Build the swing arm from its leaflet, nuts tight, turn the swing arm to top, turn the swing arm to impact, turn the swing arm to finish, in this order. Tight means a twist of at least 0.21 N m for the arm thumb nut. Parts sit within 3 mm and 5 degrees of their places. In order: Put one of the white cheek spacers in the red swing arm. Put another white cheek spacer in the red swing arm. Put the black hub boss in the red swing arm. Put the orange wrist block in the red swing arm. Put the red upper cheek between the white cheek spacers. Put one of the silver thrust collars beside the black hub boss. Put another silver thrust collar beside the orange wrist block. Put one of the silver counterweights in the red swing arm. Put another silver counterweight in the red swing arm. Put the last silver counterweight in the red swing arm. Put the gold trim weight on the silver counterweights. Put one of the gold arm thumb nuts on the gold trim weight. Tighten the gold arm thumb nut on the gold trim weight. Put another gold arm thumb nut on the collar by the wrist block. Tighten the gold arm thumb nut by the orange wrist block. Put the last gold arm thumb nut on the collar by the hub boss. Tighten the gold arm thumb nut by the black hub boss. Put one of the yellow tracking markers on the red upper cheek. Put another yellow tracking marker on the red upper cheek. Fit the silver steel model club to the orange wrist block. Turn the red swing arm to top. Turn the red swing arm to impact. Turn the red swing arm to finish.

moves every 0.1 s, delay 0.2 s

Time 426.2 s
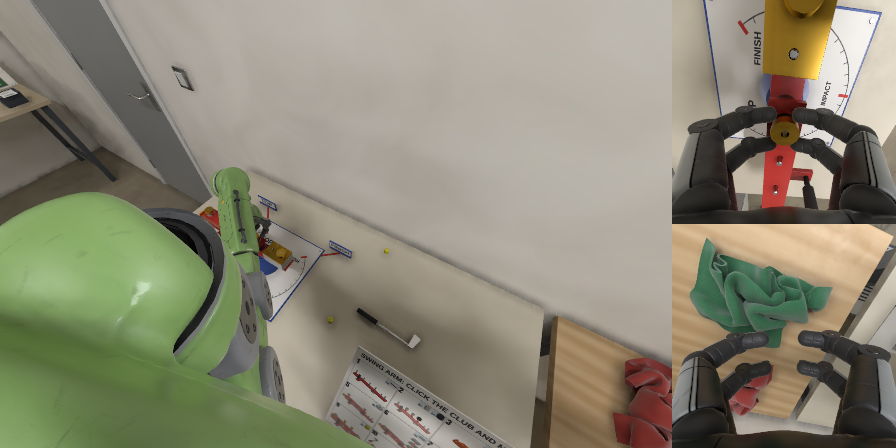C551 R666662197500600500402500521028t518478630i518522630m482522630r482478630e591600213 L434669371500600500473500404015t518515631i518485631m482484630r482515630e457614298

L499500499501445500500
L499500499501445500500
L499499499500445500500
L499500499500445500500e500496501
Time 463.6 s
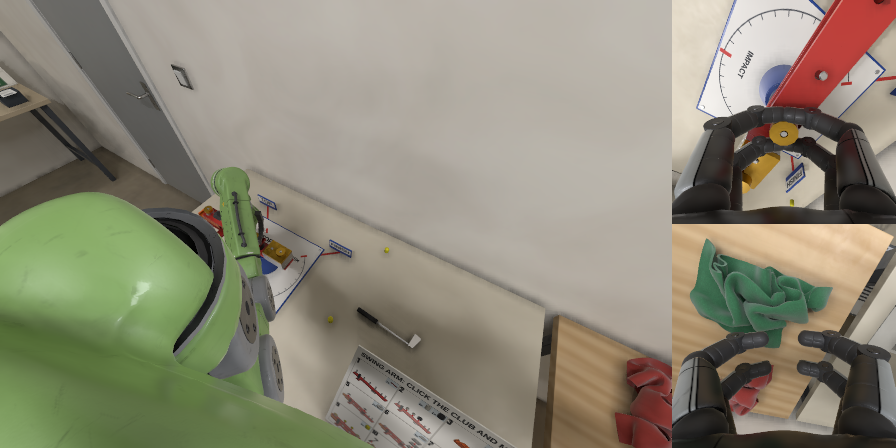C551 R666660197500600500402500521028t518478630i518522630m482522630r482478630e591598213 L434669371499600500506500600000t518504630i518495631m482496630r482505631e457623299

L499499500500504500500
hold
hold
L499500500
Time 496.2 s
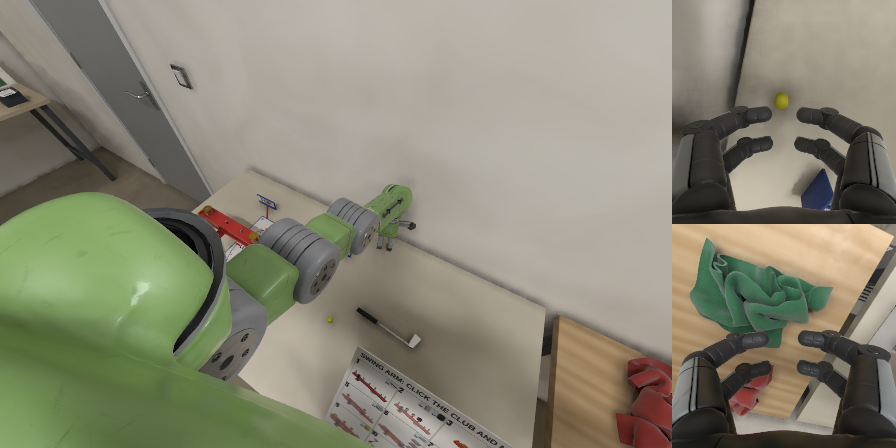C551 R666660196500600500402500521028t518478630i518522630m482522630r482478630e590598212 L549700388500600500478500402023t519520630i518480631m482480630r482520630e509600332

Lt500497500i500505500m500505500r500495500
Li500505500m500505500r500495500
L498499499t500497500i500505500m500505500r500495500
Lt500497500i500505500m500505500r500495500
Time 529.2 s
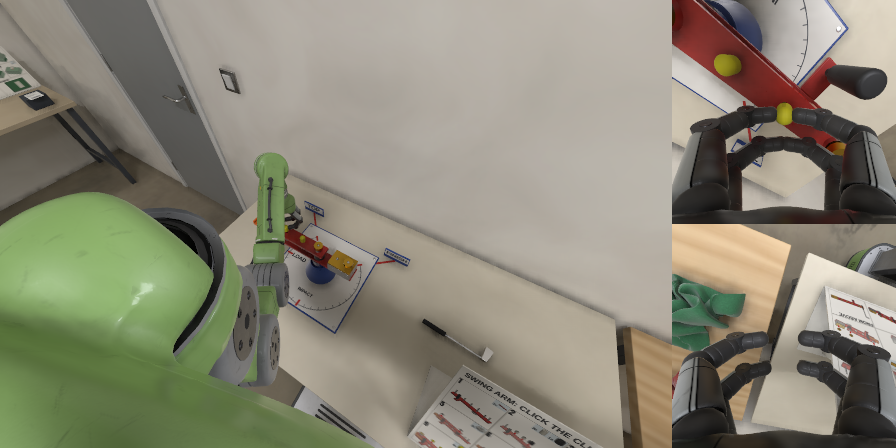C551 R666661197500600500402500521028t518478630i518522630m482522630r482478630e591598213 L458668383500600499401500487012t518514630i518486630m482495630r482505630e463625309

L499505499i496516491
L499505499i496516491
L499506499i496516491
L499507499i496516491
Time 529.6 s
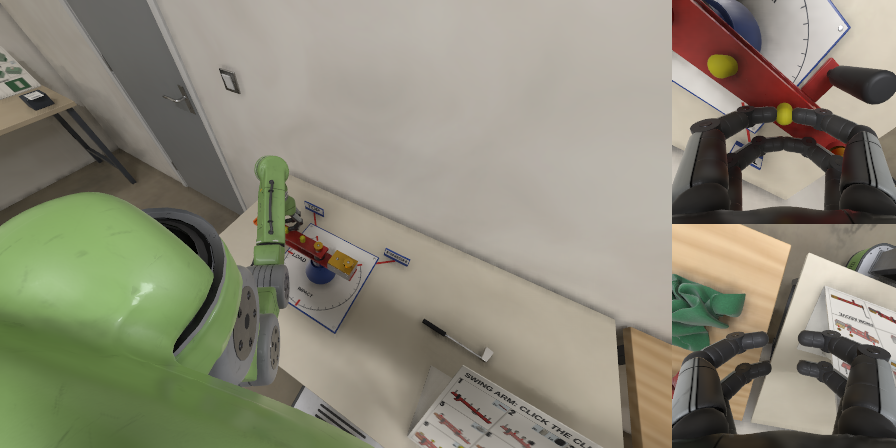C551 R666661197500600500402500521028t518478630i518522630m482522630r482478630e591598213 L458669383500600500401500487012t518514630i518486630m482495630r482505630e463626309

Li496516492
Li496516492
Li496516492
Li496516492
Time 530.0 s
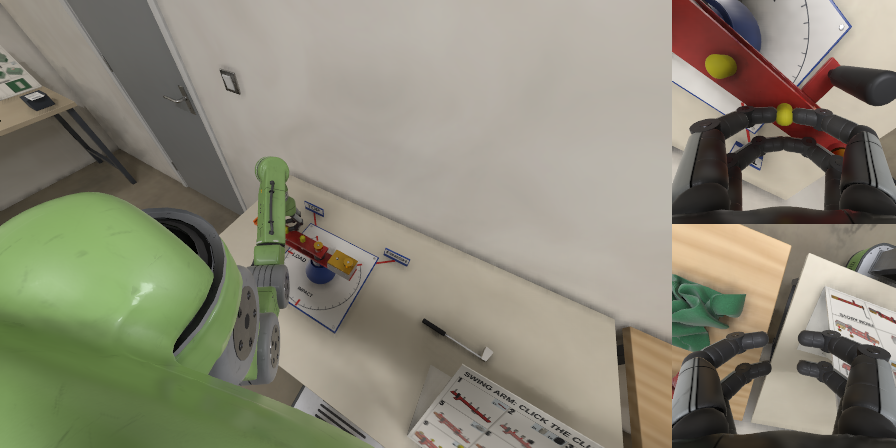C551 R666661197500600500402500521028t518478630i518522630m482522630r482478630e591598213 L458670384500600500401500487012t518514629i518486629m482495631r482505630e463626310

Lt500495498i498509497m500509495r500491495
L499504499t500500501i500501500m500501500r500499500
Lt500501500i500499500m500499500r500501500
L499503499t500502500i500499500m500499499r500501499
L499501500t500502499i500498500m500498499r500501499
Lt500502500i500498500r500502500
L500491498t500507501i500492500m500489500r500511500
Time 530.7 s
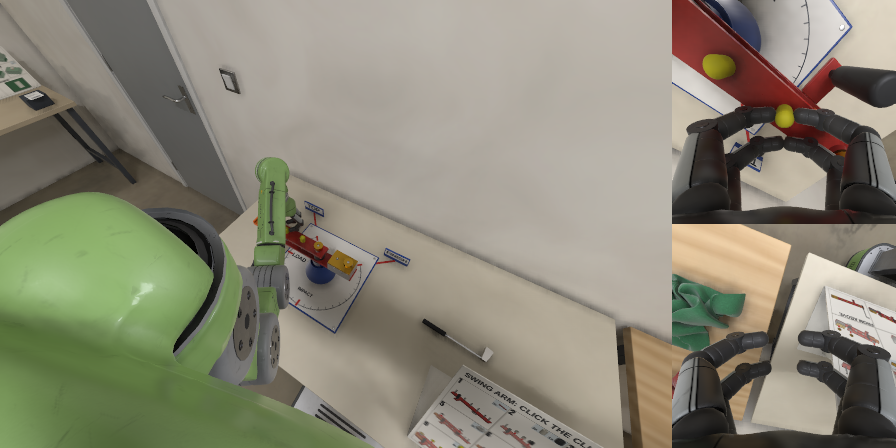C551 R666660197500600500402500521028t518478630i518522630m482522630r482478630e591598212 L458671383500600499401500487016t518517629i518484630m482493631r482507630e463627309

L503480497501499500500t500506501i500494500m500488500r500512500
L514478493500498500500t500502501i500497501
L532485486500495500500t500498500i500501501
L545494480500493500500
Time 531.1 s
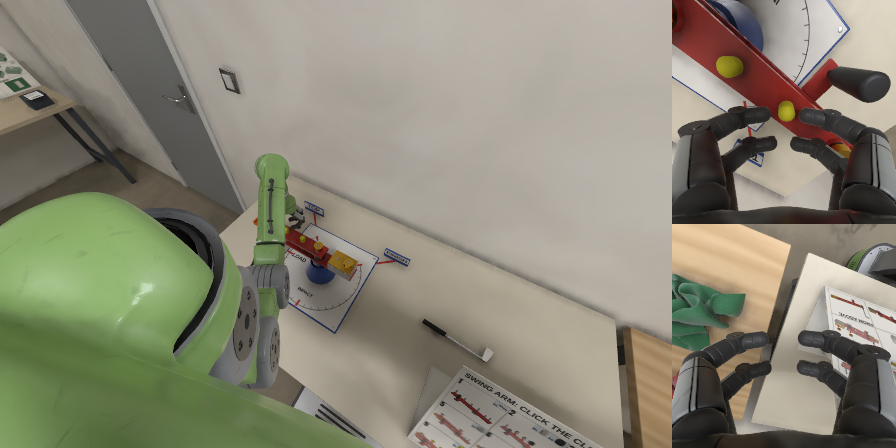C551 R666660197500600500402500521028t518478630i518522630m482522630r482478630e591598212 L461665382500600500401500485028t518522630i518478630m482482631r482518630e464624308

L550498476500492500500
L550499475499492499500
L549499474499492499500
L548500474499492499500
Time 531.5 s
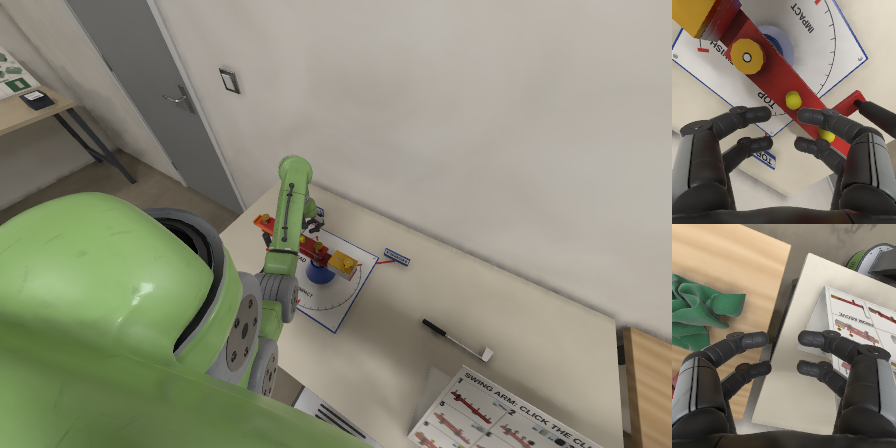C551 R666661197500600500402500521028t518478630i518522630m482522630r482478630e590598213 L480663373499600500403499475024t518520630i518480631m482480631r482520631e470623300

L548501473500492499500
L548502472500492499500
L548502471499492499500
L547503471499492499500
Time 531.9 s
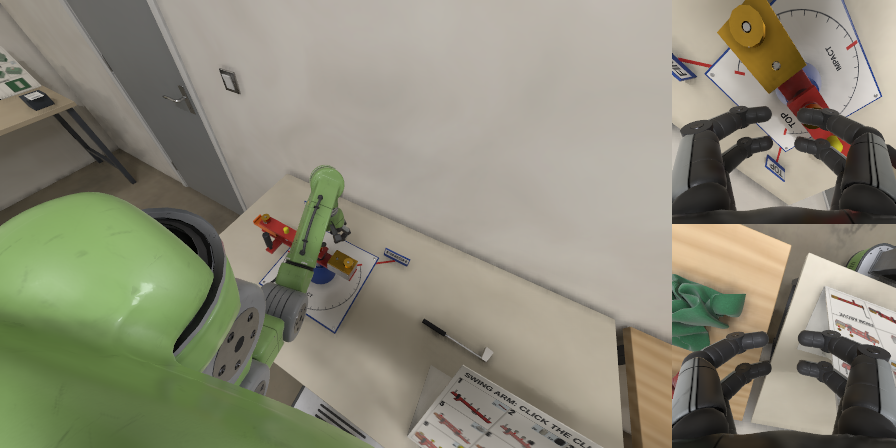C551 R666661197500600500402500521028t518478630i518522630m482522630r482478630e591598213 L498663364499600501406500465024t518520630i518480631m482480631r482520631e473622295

L547504471499492499500
L546506471499492499500
L546508470500492499500e511501494
Re500500500 L545511470500492499500e512505495
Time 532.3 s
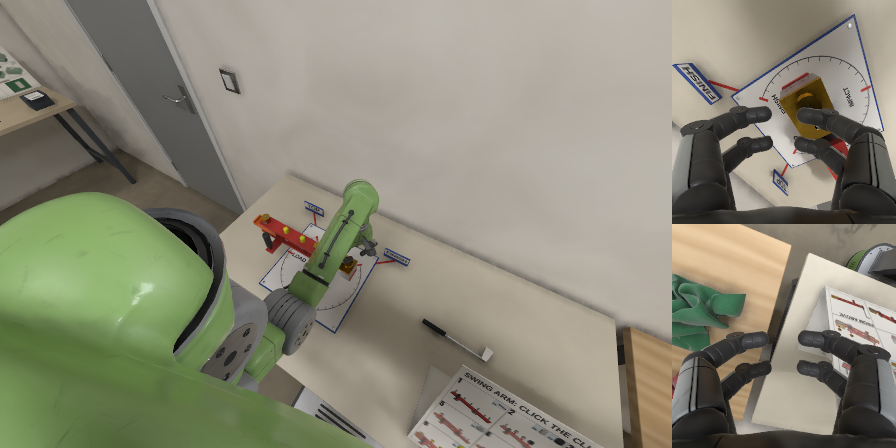C551 R666661197500600500402500521028t518478630i518522630m482522630r482478630e590598213 L520665351499600500411499454024t518520630i518480631m482480631r482520631e478620289

L544513469500492499500
L543514470499492499500
L543516470499492499500
L543517470500492498500
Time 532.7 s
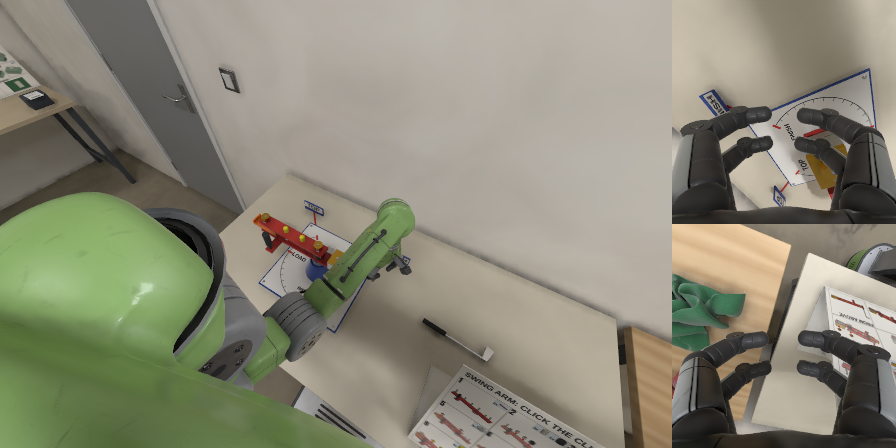C551 R666660197500600500402500521028t518478630i518522630m482522630r482478630e590597213 L539669339499600500417499444024t518520630i518480631m482480631r482520631e483621288

L542518469500493498500
L541519469500493499500
L541519469500493499500
L541519469500492499500
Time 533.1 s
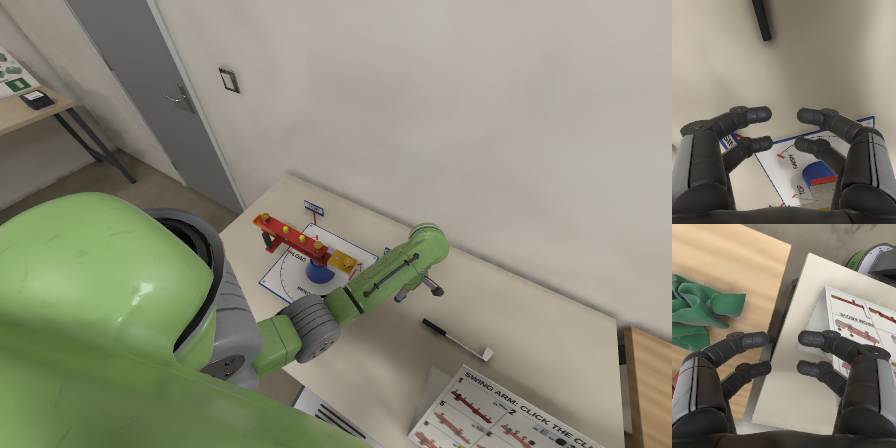C551 R666660197500600500402500521028t518478630i518522630m482522630r482478630e590597213 L554676328499600500423499436024t518520630i518480631m482480631r482520631e489621287

L541518469500492499500
L541518468500493499500
L541518468500493498500
L538518470500493498500
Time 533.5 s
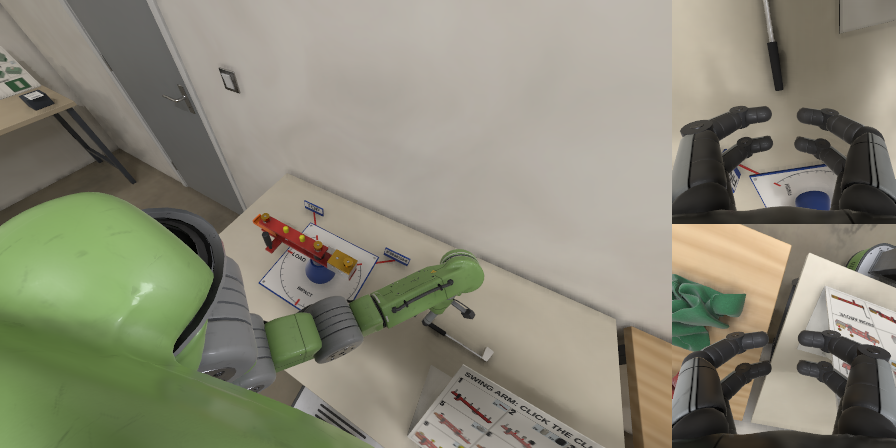C551 R666660197500600500402500521028t518478630i518522630m482522630r482478630e590597213 L572684315499600500431499428024t518520630i518480631m482480631r482520631e499620286

L534516473500494498500
L526515479500495499500
L516515487500497499500
L507512494
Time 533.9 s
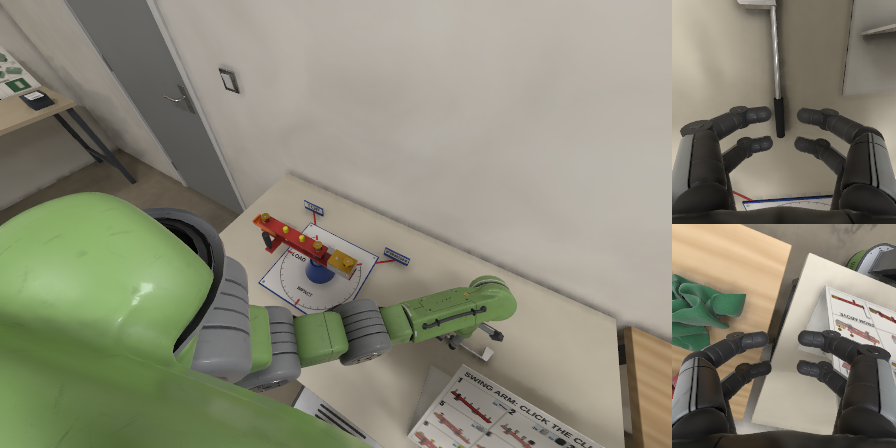C551 R666660197500600500402500521028t518478630i518522630m482522630r482478630e590597213 L588692303499600500438499421024t518520630i518480631m482480631r482520631e515616284

L501506498
hold
hold
hold
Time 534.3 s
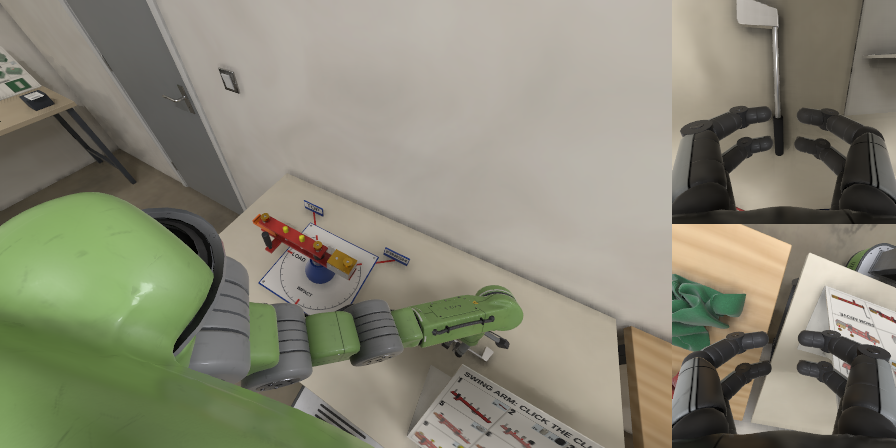C551 R666660197500600500402500521028t518478630i518522630m482522630r482478630e590597213 L590695301499600500439500421024t518520630i518480631m482480631r482520631e517616284

hold
L500510504500497499500
L500521508500496499500
L500527507500497500500
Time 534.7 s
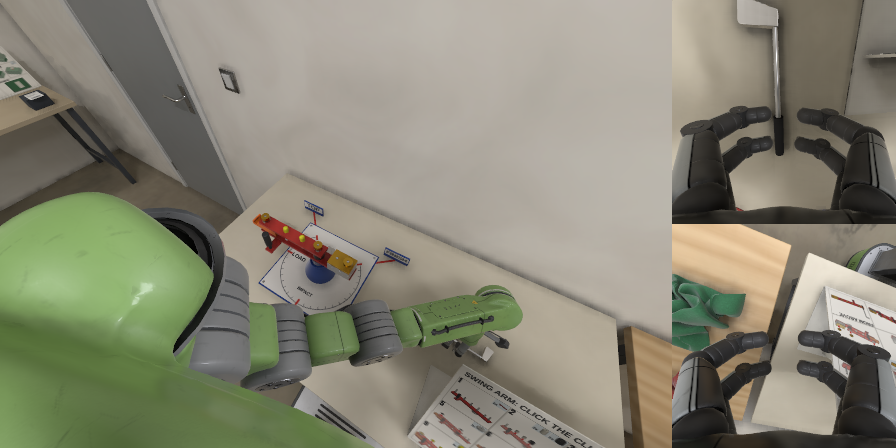C551 R666660197500600500402500521028t518478630i518522630m482522630r482478630e590597213 L590696301500600500439500421024t518520630i518480631m482480631r482520631e517616284

L499527504
L499522501
L498515500
L499507500
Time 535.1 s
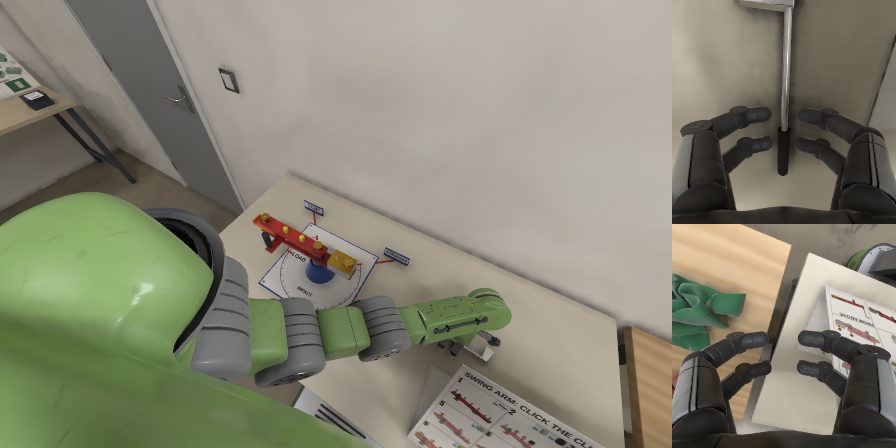C551 R666660197500600500402500521028t518478630i518522630m482522630r482478630e590597213 L591708303499600500442499418024t518520630i518480631m482480631r482520631e521617286

hold
hold
hold
Lt500497500i500502500m500502500r500498500
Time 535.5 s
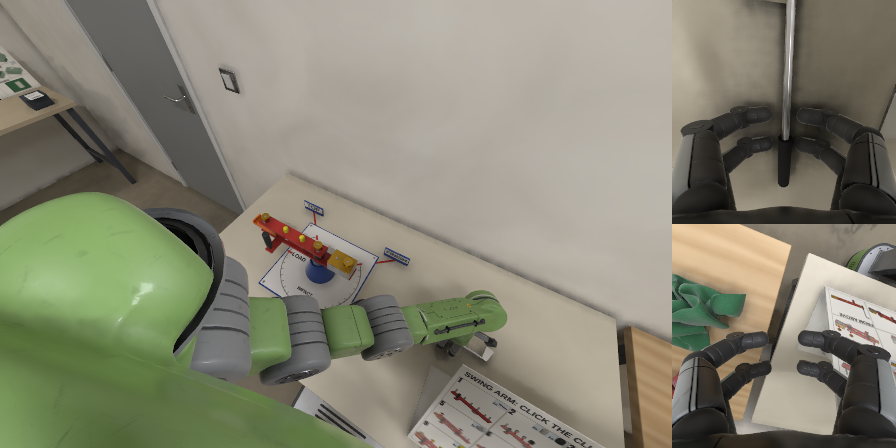C551 R666660197500600500402500521028t518478630i518522630m482522630r482478630e590597213 L591709304500600500442500418023t518520630i518480630m482481630r482520630e522617286

Lt500494500i500505500m500505500r500495500
hold
Li500504501m500504501r500496501
Lt500498501i500504501m500504501r500496501
Lt500498500i500505500m500502500r500501500
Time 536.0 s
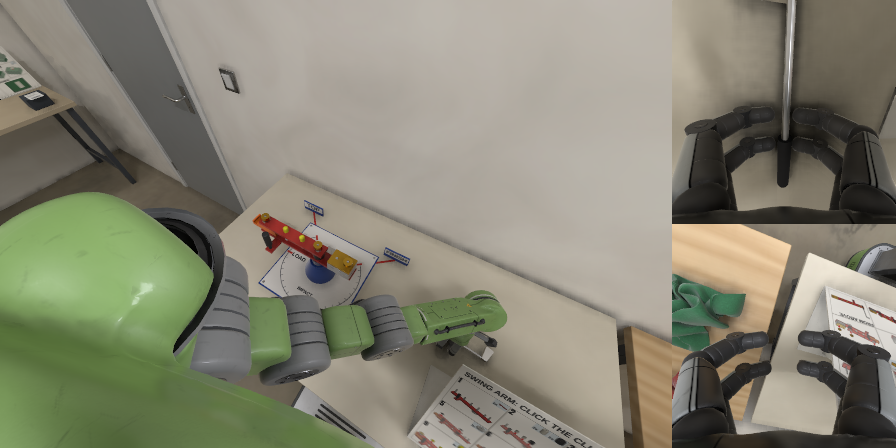C551 R666660197500600500402500521028t518478630i518522630m482522630r482478630e590597213 L591709304500600500442500418014t518514630i518485630m482485630r482516630e522617286

Lt500497500i500505500m500499500r500501500
Lt500496500i500505500
Li500505500m500499500
Lt500501500i500501500m500501500r500499500
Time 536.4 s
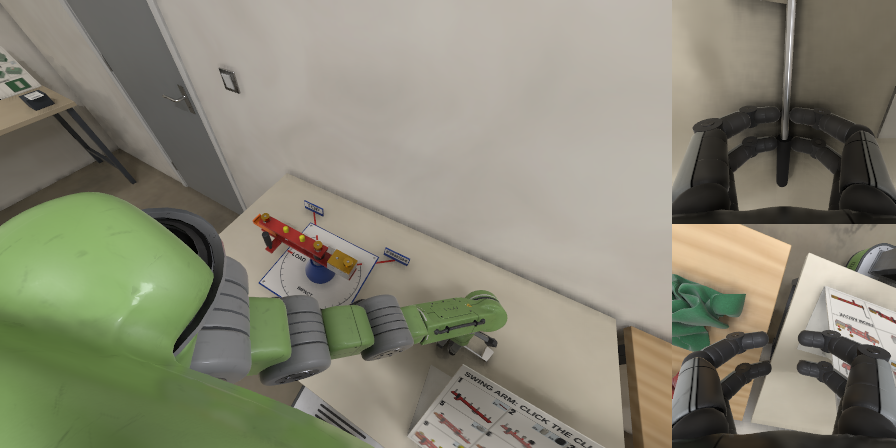C551 R666660197500600500402500521028t518478630i518522630m482522630r482478630e590597213 L591709304500600500442500418006t518512630i518490630m482485630r482516630e522617286

Lt500496496i500509494m500511495r500490495
Lt500490492i500518487m500519488r500481488
Lt500485489i500522483m500523484r500477484
Lt500486491i500520485m500521486r500478486
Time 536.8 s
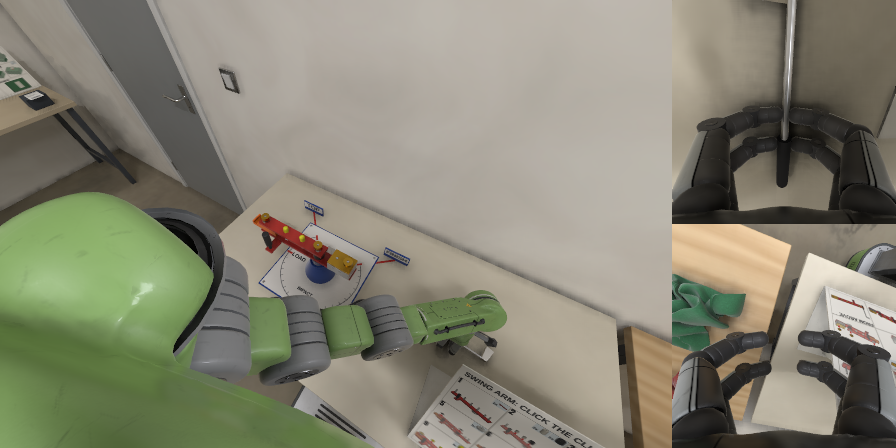C551 R666660197500600500402500521028t518478630i518522630m482522630r482478630e590597213 L591710304500600500442500418003t518511629i518492629m482487630r482514629e522617286

Li500520487m500520488r500479488
Lt501487492
hold
Li500520486
L498497500
L497486501500499500500
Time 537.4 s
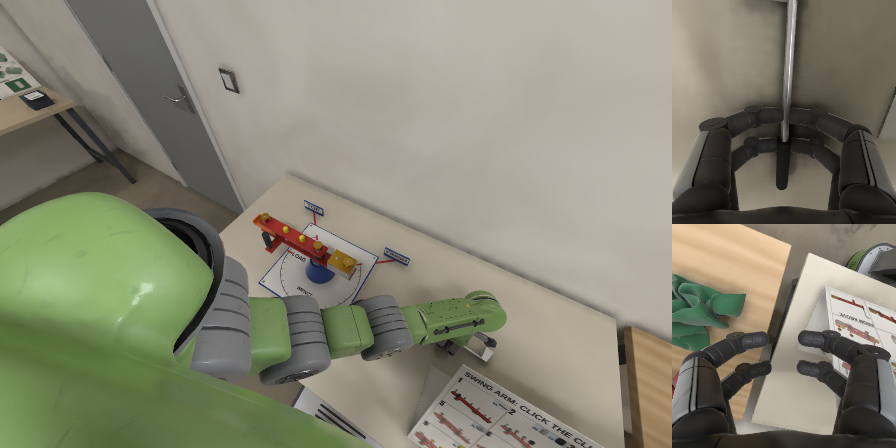C551 R666660197500600500402500521028t518478630i518522630m482522630r482478630e590597213 L591710304500600500442500418001t519510629i518493629m482488628r482513628e522617286

L495474504500498499500
L485467514500495499500e478506501
L472467524500491500500e471510504
L464467530500488501500
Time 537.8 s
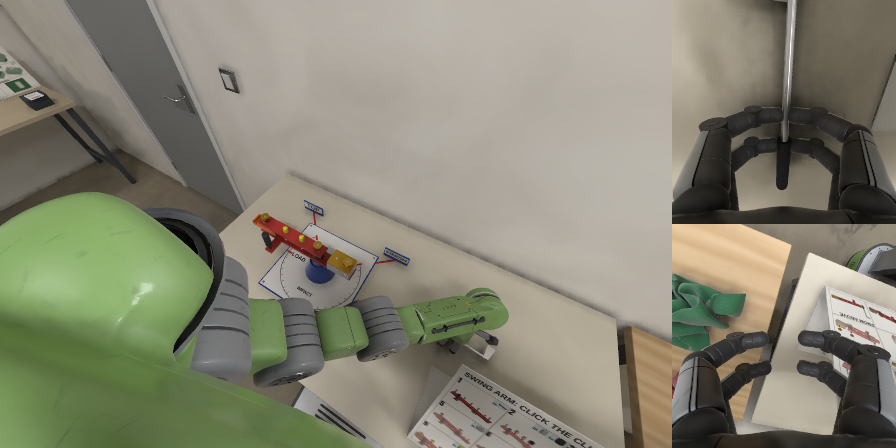C551 R665660197500600500402500521028t518478630i518522630m482522630r482478630e589597213 L589703305501600500444500417001t519510629i518493629m482488628r482513628e515618286

L462469531500488501500
L462470532500488501500
L462470532500488501500
L461470531500487501500
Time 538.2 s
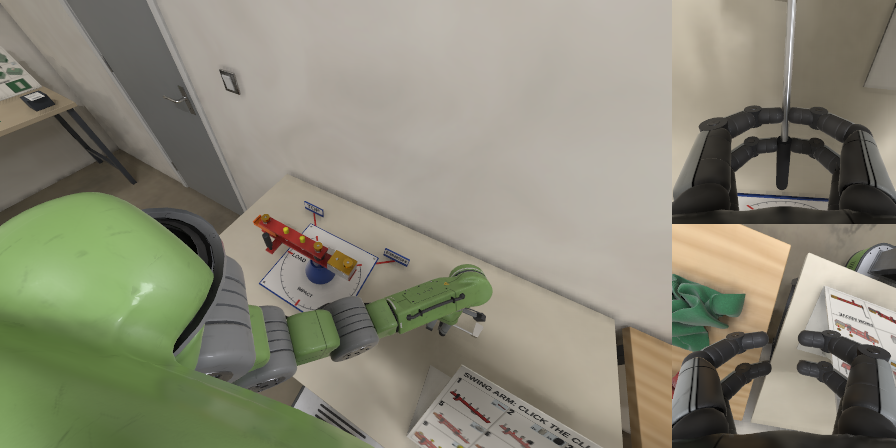C551 R666661197500600500402500521028t518478630i518522630m482522630r482478630e590598213 L576691317501600500457501410001t519510629i518493629m482488628r482513628e503622288

L460470530500487501500
L460470530500487501500
L460471530500488501500
L459472531500487501500
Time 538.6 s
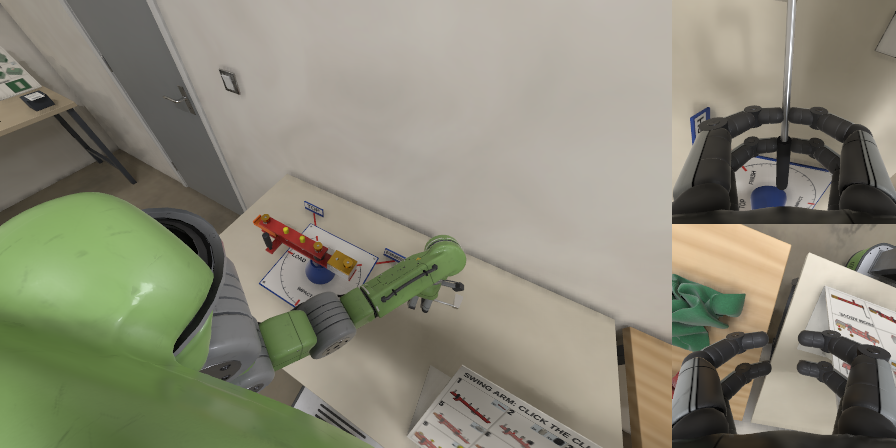C551 R666661197500600500402500521028t518478630i518522630m482522630r482478630e590598213 L562681328501600500472500404001t519510629i518493629m482488628r482513628e495621289

L457474531500487501500
L456478531500487501500
L454483531500486501500
L453488532500486501500
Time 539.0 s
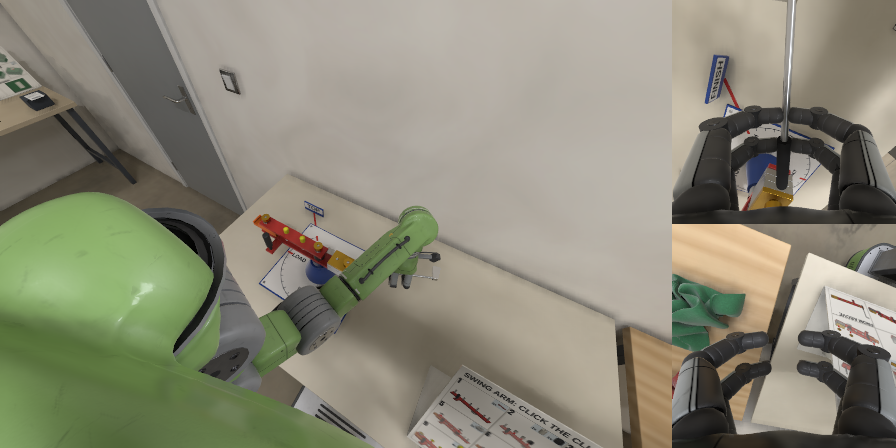C551 R666661197500600500402500521028t518478630i518522630m482522630r482478630e590598213 L544668342501600500492500400001t519510629i518493629m482488628r482513628e486617290

L452492532500486501500
L452495532500485501500e489500509
L451497532500485500500e489501510
L451498532500486500500e490500511
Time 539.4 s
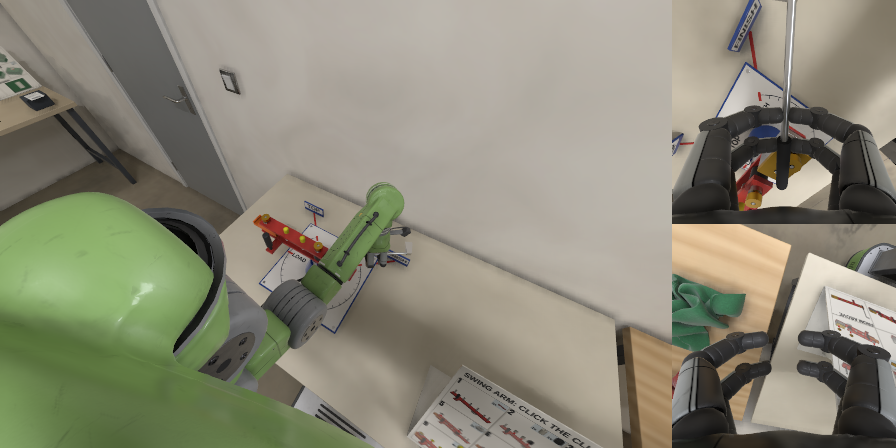C551 R666661197500600500402500521028t518478630i518522630m482522630r482478630e590598213 L525664355501600500511500401001t519510629i518493629m482488628r482513628e480615293

L451498531501486501500e490498513
L451499530501486501500e490499513
L451499530501486501500e490499516
L451498530500486500500
